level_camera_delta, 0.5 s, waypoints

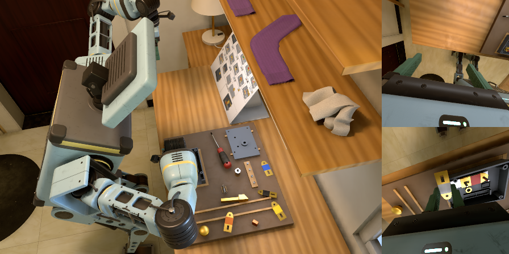R -114 1069 605, 0 100 0, -10 0 100, 27. L -208 828 1111, 0 100 0, 13 0 -99, 110. Base. Camera 1152, -6 78 63, 100 7 0

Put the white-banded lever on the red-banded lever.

R500501542500408500495 L500500500
